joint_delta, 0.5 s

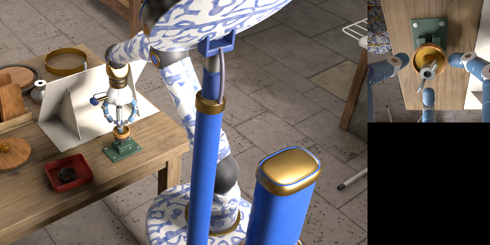R joints -14 29 -12 97 8 57 28, 525 40 927, -4 2 -100, 87 -50 -4, 59, tips 0 -37 147, 32 19 146, -33 19 146. Torso joints 497. Base. Camera -637 643 1968, 63 -47 -62, -57 -82 4

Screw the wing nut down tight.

R498500495484488501501501t500500500i500500500m499500500 B500500500
